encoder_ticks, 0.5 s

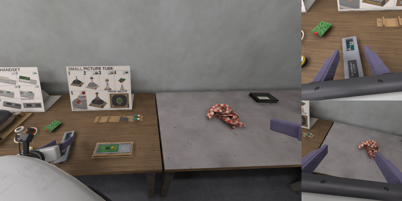R joints 49 67 -10 142 -97 78 30, 426 -186 370, 70 46 -54, 56 -83 1, 128. L joints -41 -10 58 139 -147 53 -2, 210 555 53, 59 53 -62, 67 -74 0, 67. Torso joints 347. Base. Head 27 39. Camera 147 39 547, 69 35 -63, 45 -89 0
2609,2812,1931,3662,941,2939,2392,128,1580,1939,2706,3627,374,2650,2020,67,347,0,0,2048,2355,2492

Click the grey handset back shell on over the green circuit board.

2606,2812,1932,3663,940,2937,2392,128,1580,1937,2679,3608,323,2626,2048,67,348,0,0,2048,2356,2491
